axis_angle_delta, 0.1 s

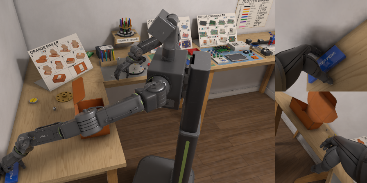R 372 -235 953, 9 11 -99, 67 73 14, 60, tips 13 3 104, 18 75 105, 3 76 105, -10 76 102, -23 77 91. L 658 530 867, 7 5 -100, -82 -56 -8, 77, tips 12 6 105, 20 -85 105, 5 -82 106, -8 -33 55, -18 -33 50. Base. Camera -58 1021 1769, 20 -79 -57, -97 -25 1

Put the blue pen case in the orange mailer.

right position: 0.1 0.1 0.0; rotation: -0.81 0.59 -0.07 0.1; gripper: 6.0; thumb: 0.0 0.0 0.0; ring: 0.0 0.0 0.0; little: -0.1 0.0 0.1
left position: 0.0 0.0 -0.1; rotation: -0.55 0.83 -0.15 0.8; gripper: 7.0; thumb: 0.0 -0.5 0.0; index: 0.0 0.5 0.0; middle: 0.0 0.4 0.0; ring: 0.0 0.0 0.0; little: 0.0 -0.1 0.0
base: 0.0 0.0 0.0
